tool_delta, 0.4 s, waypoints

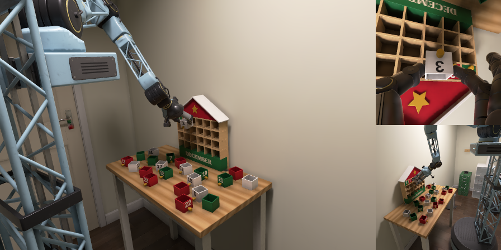R -42 296 1238, 40 65 64, -84 -2 55, 45, tips 0 -35 176, 30 95 176, 0 33 178, -30 95 176. Camera 562, -2 25 97, 100 7 0

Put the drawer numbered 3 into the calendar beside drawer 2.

R499498503500500500485t500513497i500500500m500482495r500500500
